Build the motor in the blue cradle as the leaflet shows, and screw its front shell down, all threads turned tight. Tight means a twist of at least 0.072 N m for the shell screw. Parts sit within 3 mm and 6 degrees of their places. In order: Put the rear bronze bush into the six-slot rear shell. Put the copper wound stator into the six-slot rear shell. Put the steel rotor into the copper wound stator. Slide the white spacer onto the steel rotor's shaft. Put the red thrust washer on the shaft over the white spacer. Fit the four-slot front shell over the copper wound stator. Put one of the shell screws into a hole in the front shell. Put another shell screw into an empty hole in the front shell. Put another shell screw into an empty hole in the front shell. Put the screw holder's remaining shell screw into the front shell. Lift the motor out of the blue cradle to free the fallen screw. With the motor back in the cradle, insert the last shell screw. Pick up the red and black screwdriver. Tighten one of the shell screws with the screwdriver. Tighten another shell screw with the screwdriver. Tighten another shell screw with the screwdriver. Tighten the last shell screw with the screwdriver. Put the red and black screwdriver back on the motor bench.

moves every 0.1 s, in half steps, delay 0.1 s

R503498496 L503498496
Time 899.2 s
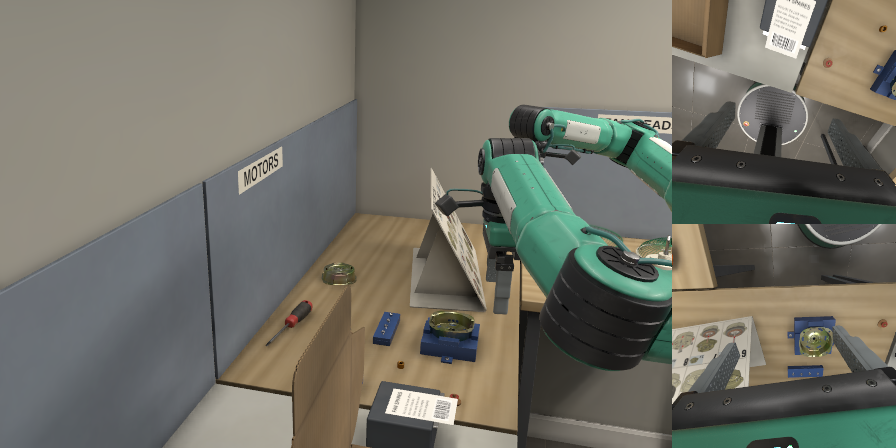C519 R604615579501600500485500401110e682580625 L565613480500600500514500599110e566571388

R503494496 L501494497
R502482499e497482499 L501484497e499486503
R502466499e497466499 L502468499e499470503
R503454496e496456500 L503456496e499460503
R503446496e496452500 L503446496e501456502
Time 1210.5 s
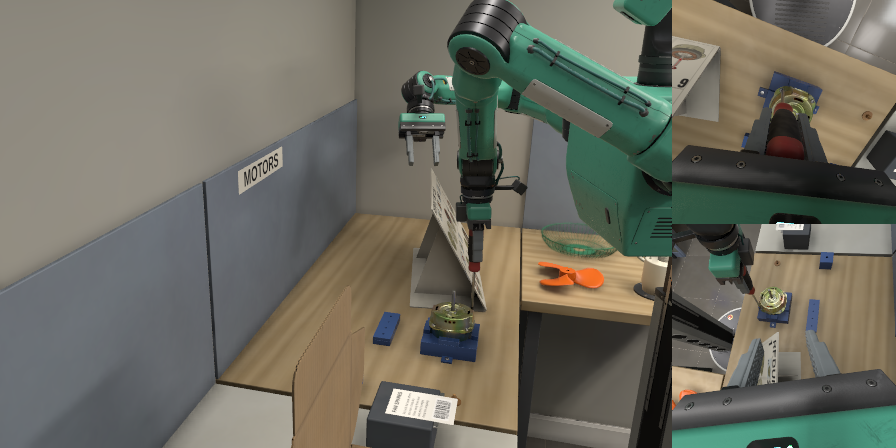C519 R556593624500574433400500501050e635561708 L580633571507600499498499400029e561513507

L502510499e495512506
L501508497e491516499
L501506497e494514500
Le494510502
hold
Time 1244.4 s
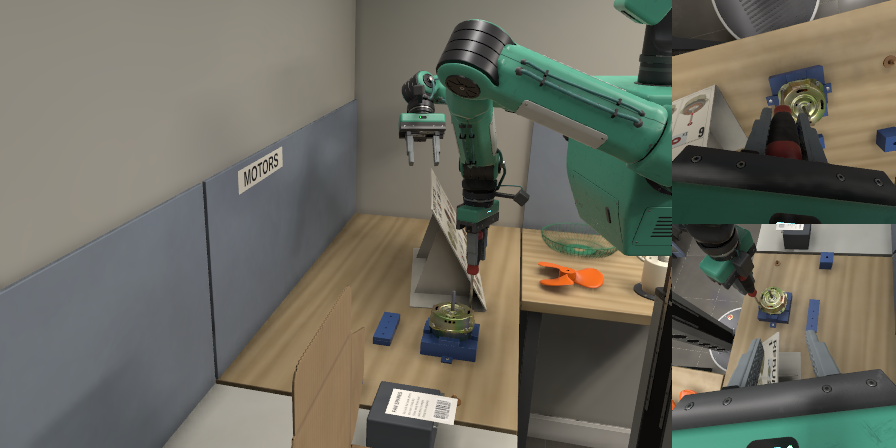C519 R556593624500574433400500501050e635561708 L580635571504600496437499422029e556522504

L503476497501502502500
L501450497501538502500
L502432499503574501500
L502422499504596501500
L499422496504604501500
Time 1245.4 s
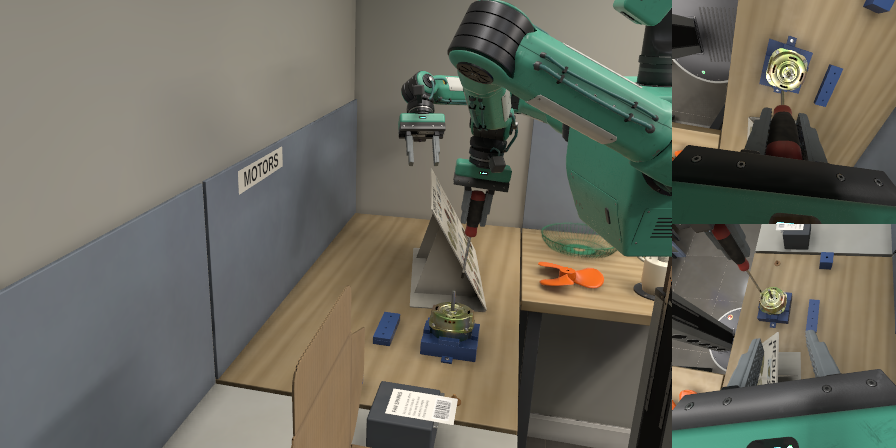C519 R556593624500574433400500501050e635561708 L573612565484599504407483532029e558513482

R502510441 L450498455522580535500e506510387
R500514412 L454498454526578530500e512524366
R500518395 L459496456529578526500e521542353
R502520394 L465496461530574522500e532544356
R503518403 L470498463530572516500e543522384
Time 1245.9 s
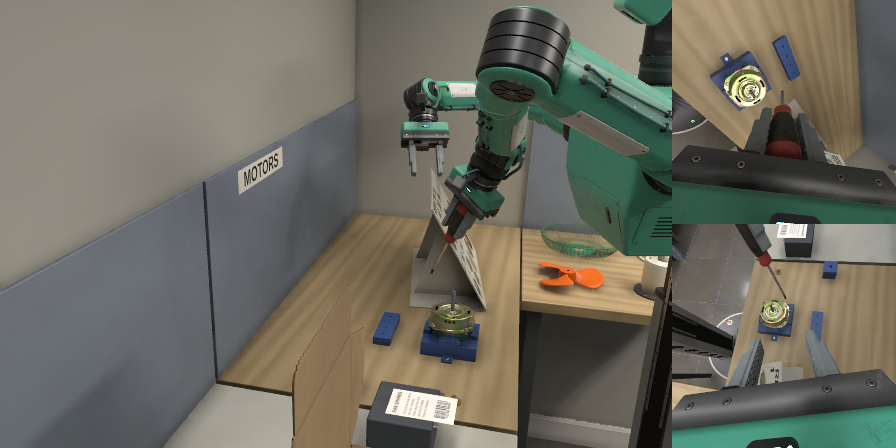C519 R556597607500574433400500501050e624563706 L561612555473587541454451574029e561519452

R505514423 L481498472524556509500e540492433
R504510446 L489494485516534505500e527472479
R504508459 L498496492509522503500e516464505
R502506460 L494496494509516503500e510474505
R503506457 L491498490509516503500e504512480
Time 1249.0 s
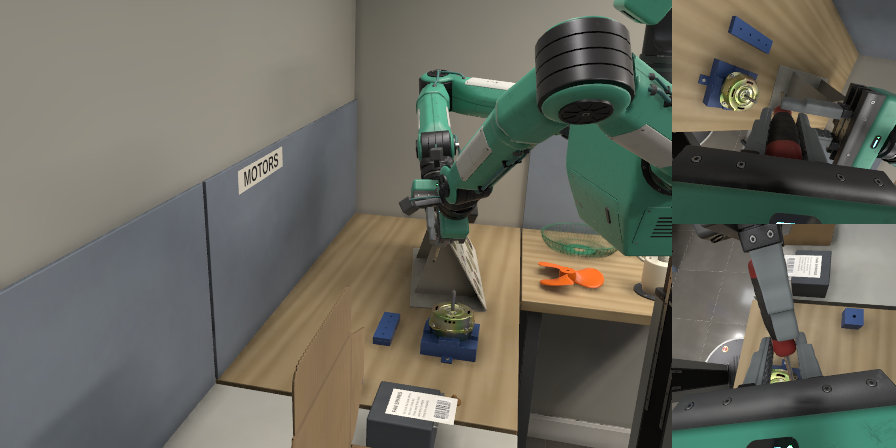C519 R555616549499574433400500501027e572555675 L554611547496571571500429571029e571520432

Re495462491
R504498501
hold
hold
hold
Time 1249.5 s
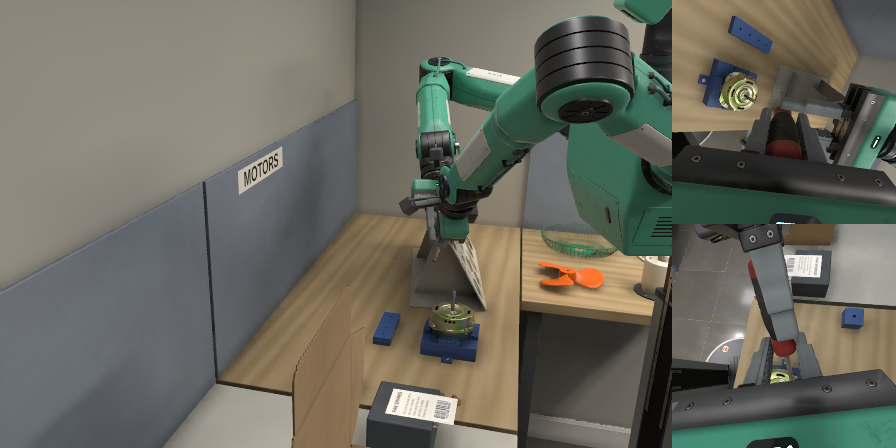C519 R555616549499574433400500501027e571547673 L554611547496571571500429571029e571519432

L500498500500500500521
hold
L502500499
hold
L504498499
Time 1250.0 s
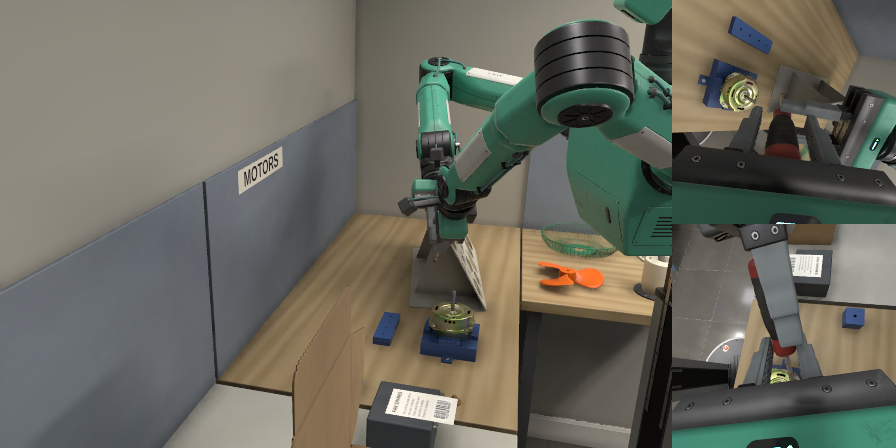C519 R555616549499574433400500501027e571547673 L554611547497571571500429571050e570520432

L503482484
L503462463
L504448440
R504498499 L504440425498498501500
R502500520 L504458425481500500500
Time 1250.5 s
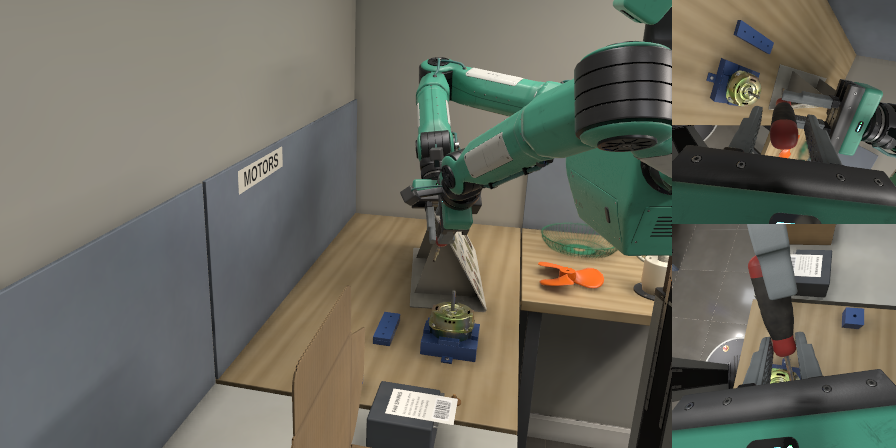C519 R555616549499574433400500501027e572547674 L554601535496571570500430571050e583527414

R500500548 L504484434460502498500e529450506
R483506566504520499500 L503504442444502497500e505444528
R463514570510544497500 L502512445440500496500e489452539
R449518552513560494500e515506514 L500514441444500497500e483466539
R444522530515570493500e495552504 L500512441451500499500e480476536
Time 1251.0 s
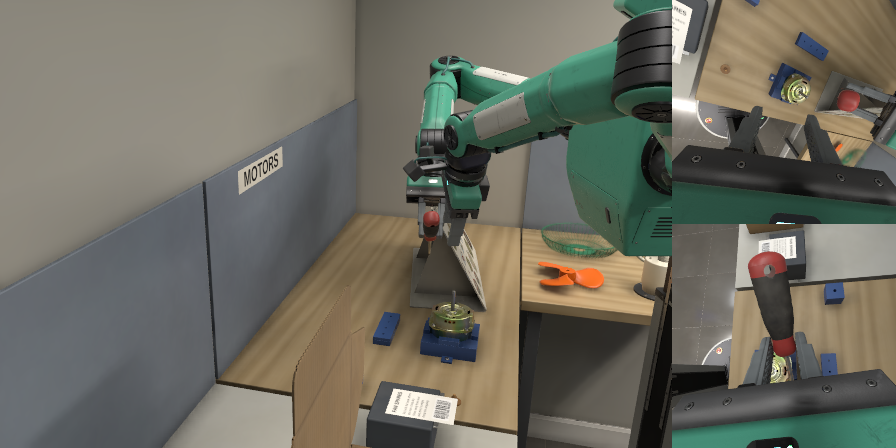C519 R550618563487577438403501522027e580547682 L554601519498593536500464593050e586517416

R440524521514578491500e480574490 L502510445454500500500
R431526526513588488500e466556473 L502508453458502499500
R424528532512596484500e451530452 L503506463466502498500e481484533
R424528532511600482500e445518440 L502502479481500500500e486500515
R425530530507602481500e447516437 Le492504507
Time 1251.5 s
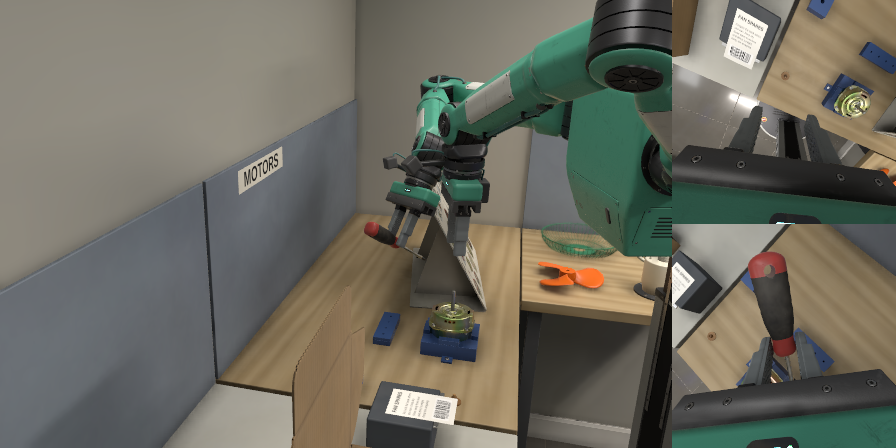C519 R531626572460587471449505586027e574559677 L554603507500600500500500600050e583510426

R429530527502602479500e450516436
R433528527497602478500
R435528527493602479500
R435530527490600482500
R434530525487600485500e475530453
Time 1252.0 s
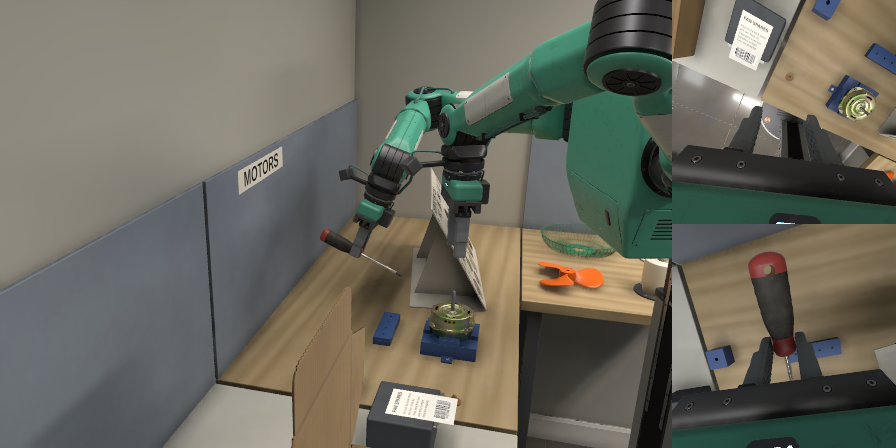C519 R511635579470595507543507590027e562565662 L554603506500600500500500600050e582511426

R433528521484600488500e482528462
R435526519481600491500e484532463
R435528519478602496500e488536468
R436530518480602502500
R442536516480596504500
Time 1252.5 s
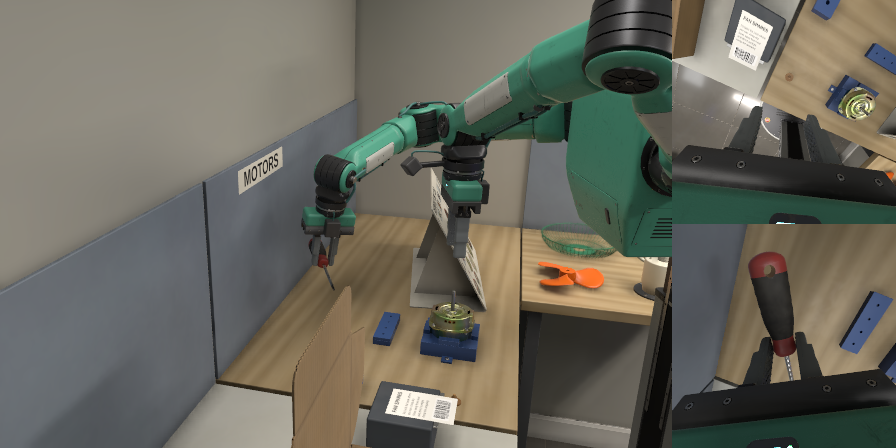C519 R493643585489599509599510514027e557574652 L554603506500600500500500600050e582510426

R450548514483578505500
R461564510489554506500
R477584507495528506500
R490598503
R498600501
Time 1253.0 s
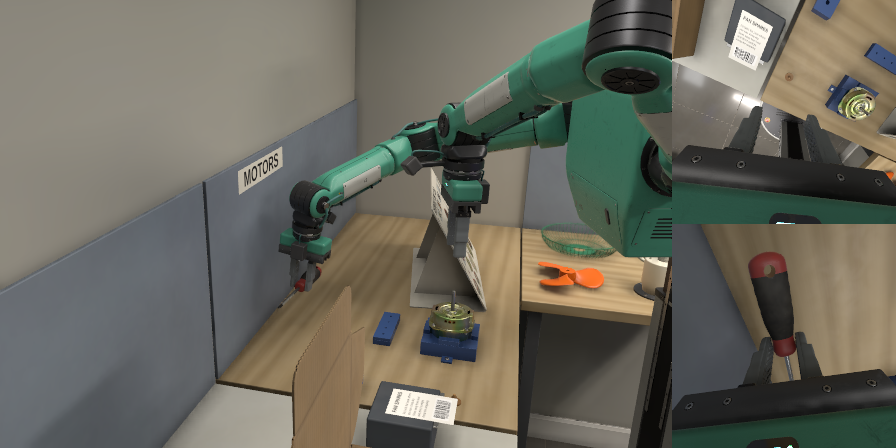C519 R482662588489599505591512460027e557585646 L554603506500600500500500600050e582510426

R502588499
R504566499
R504544499
R502520499
hold
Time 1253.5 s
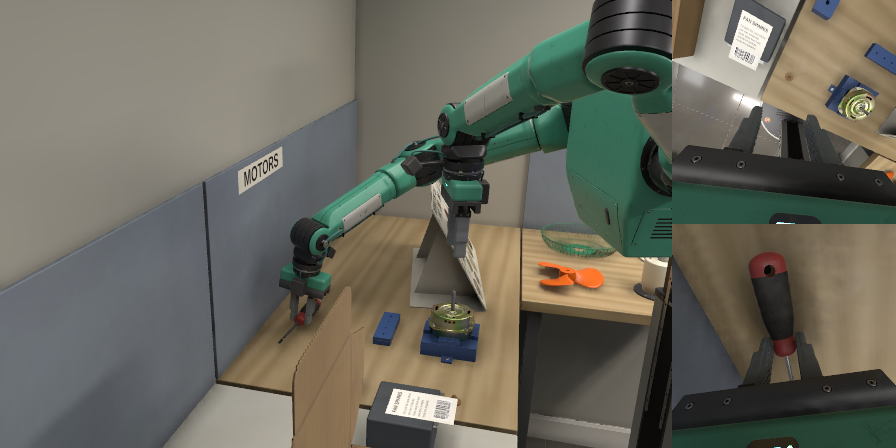C519 R482681588489599505591512461027e558596639 L554603506500600500500500600050e582510426

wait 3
L503498501
R503496503 L503498503
hold
R503496501
hold
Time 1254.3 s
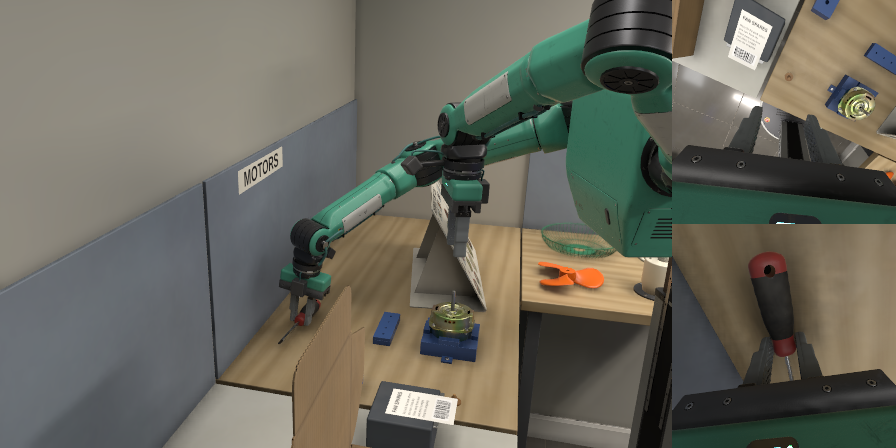C519 R482681589488599505591513461027e558596640 L554603507500600500500500600050e582510426

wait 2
R503502501
R503508501
R502510499
R502508499
R503498501
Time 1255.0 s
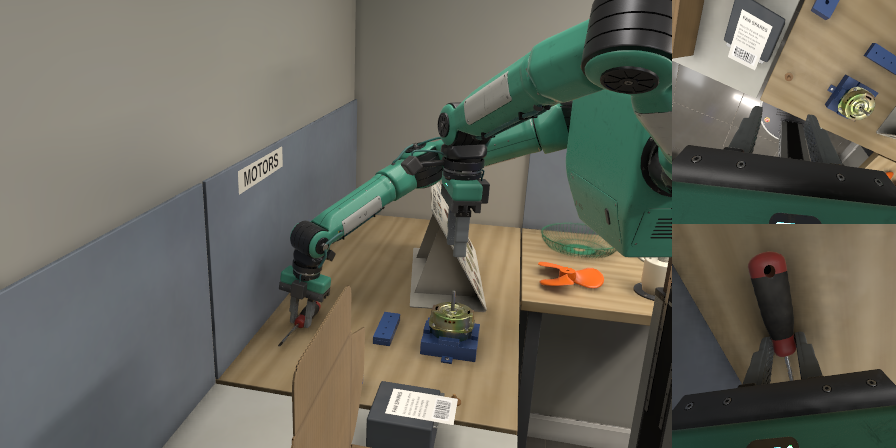C519 R482683589489599505591512461027e558597639 L554603507500600500500500600050e582510426

hold
hold
hold
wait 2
R502498499500500500514
hold
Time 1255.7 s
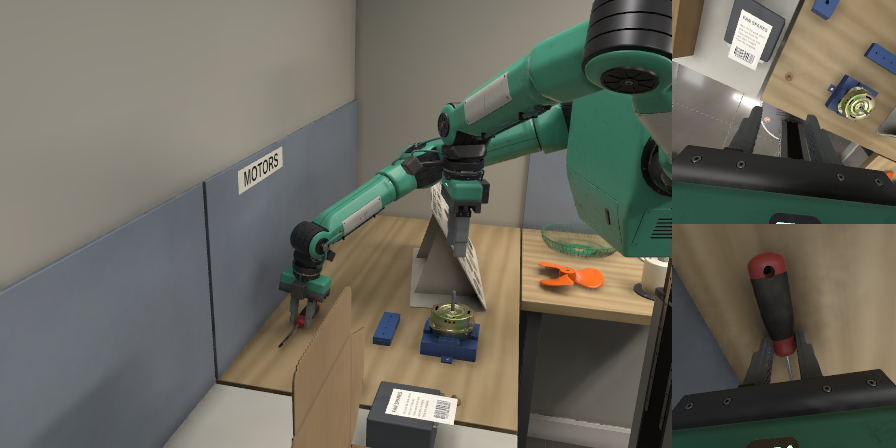C519 R482683589489599505591512461026e558597639 L554603506500600500500500600050e582510426

hold
hold
hold
R503480501
R503456501
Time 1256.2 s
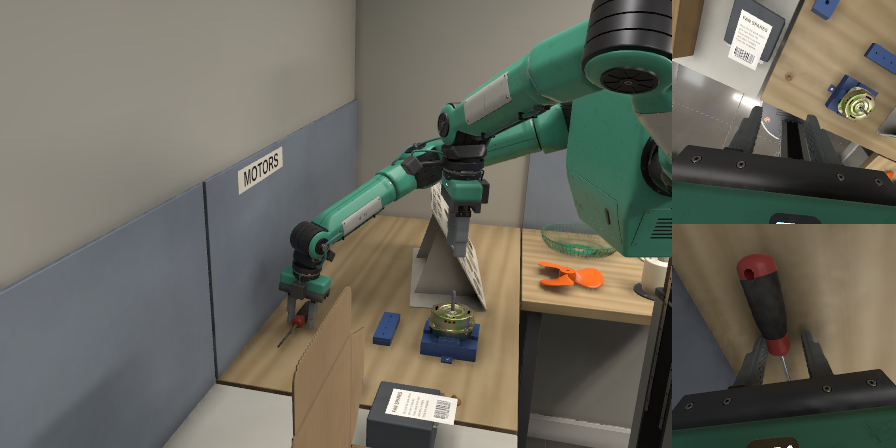C519 R482683589489599505591512461040e558597639 L554603507500600500500500600050e582510426

R508430500
R518410496
R523400495
R527400493
R527410493
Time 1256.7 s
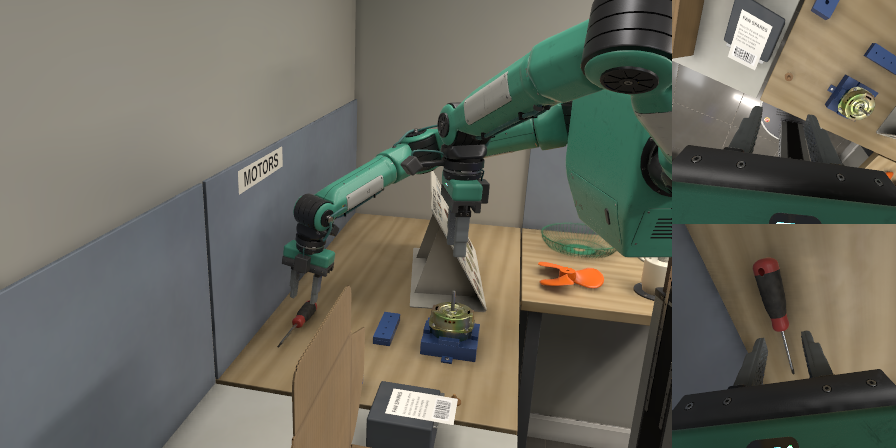C519 R484664588488599505591513461040e558588646 L554603507500600500500500600050e582510426

R523428495
R516454497
R508480498
hold
hold
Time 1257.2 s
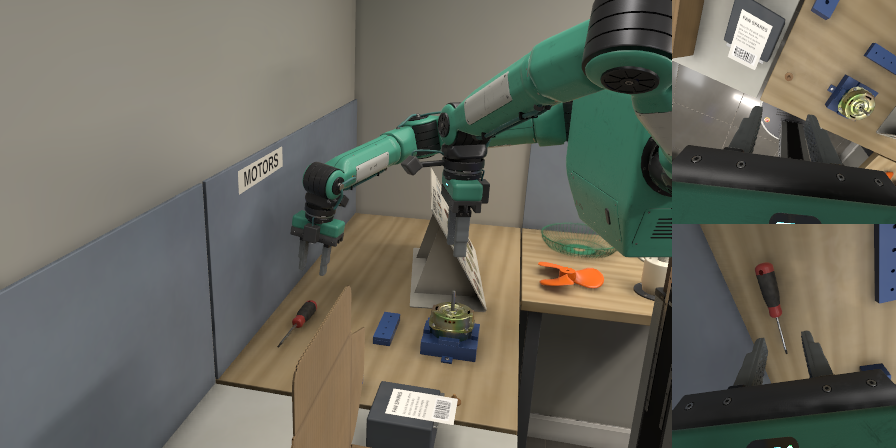C519 R489648586488599505591513461040e558581651 L554603507500600500500500600050e582510426

hold
hold
R503500501
hold
hold
hold
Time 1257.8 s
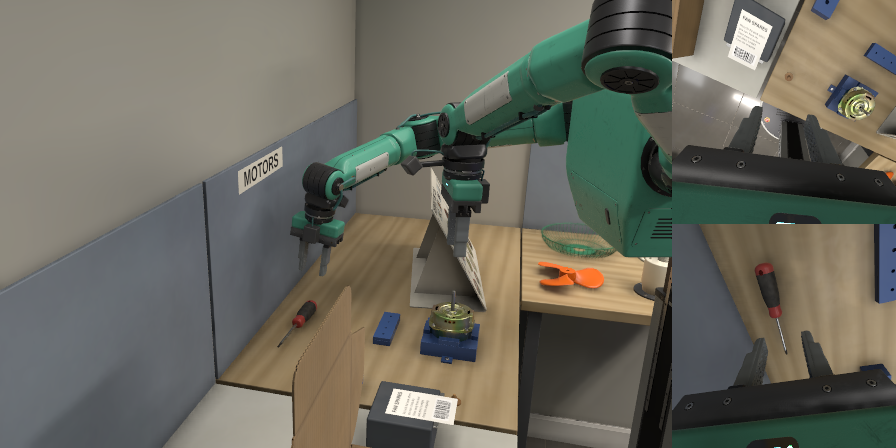C519 R489648587489599505591512461040e558581651 L554603507500600500500500600050e582510426

hold
hold
hold
hold
hold
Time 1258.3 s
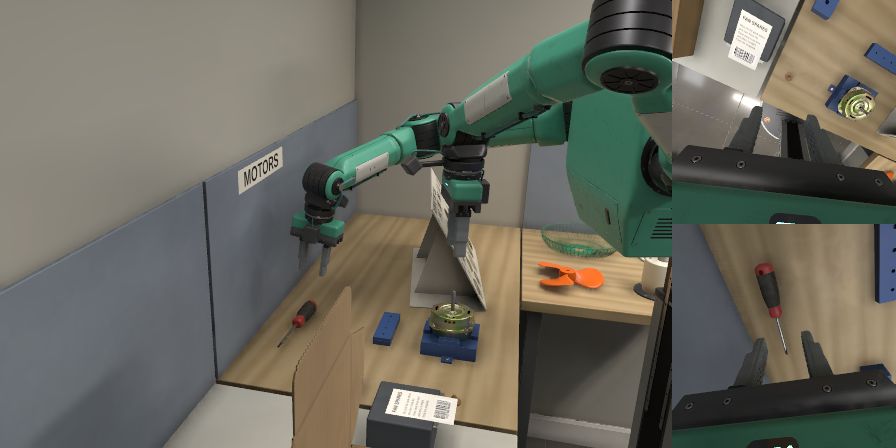C519 R489648587489599505591512461040e558581651 L554603507500600500500500600050e582510426

hold
hold
hold
hold
hold
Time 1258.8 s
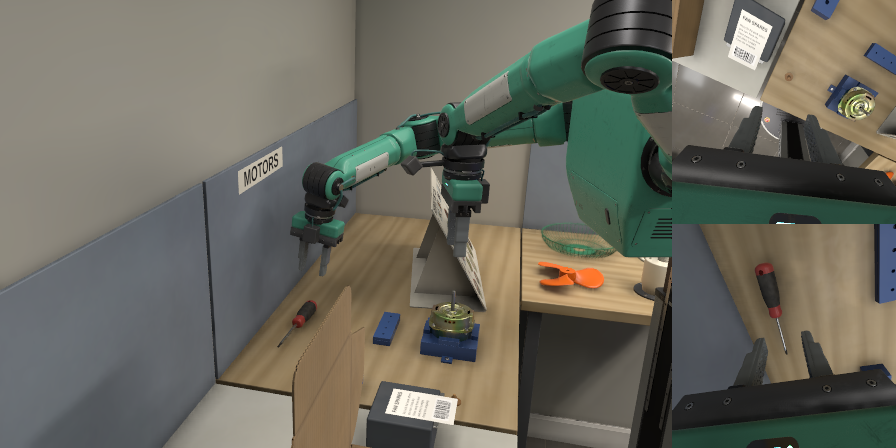C519 R489648587489599505591512461040e558581651 L554603507500600500500500600050e582510426

done
